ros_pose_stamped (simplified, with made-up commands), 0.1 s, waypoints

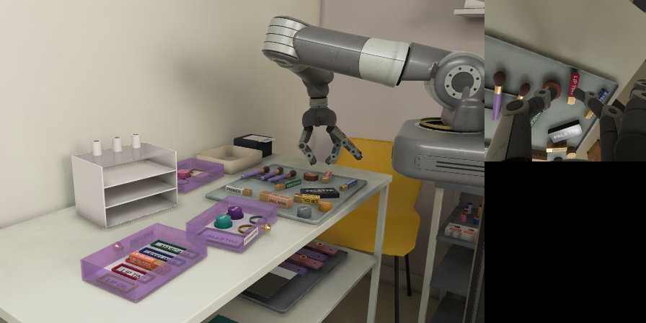R 430 -360 75, -9 -2 -100, -98 -15 10, 28, tips 0 -27 176, 30 122 160, 0 25 178, -30 125 157. Base. Camera 91 1086 460, 38 -88 -26, -92 -40 1
pose: {position: {x: 0.4303, y: -0.3599, z: 0.0748}, orientation: {x: 0.757, y: -0.652, z: -0.029, w: 0.040}}
gripper: {position: 0.0285}
thumb: {thumb_x: 0.0000, thumb_y: -0.0270, thumb_z: 0.1764}
index: {index_x: 0.0303, index_y: 0.1217, index_z: 0.1597}
middle: {middle_x: 0.0000, middle_y: 0.0247, middle_z: 0.1775}
ring: {ring_x: -0.0303, ring_y: 0.1247, ring_z: 0.1568}
base: {forward: 0.0000, left: 0.0000, turn_left: 0.000}

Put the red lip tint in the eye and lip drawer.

pose: {position: {x: 0.4075, y: -0.3729, z: 0.0739}, orientation: {x: 0.737, y: -0.674, z: -0.032, w: 0.039}}
gripper: {position: 0.0292}
thumb: {thumb_x: 0.0000, thumb_y: -0.0272, thumb_z: 0.1754}
index: {index_x: 0.0303, index_y: 0.1249, index_z: 0.1565}
middle: {middle_x: 0.0000, middle_y: 0.0254, middle_z: 0.1781}
ring: {ring_x: -0.0303, ring_y: 0.1245, ring_z: 0.1565}
base: {forward: 0.0005, left: 0.0000, turn_left: -0.001}
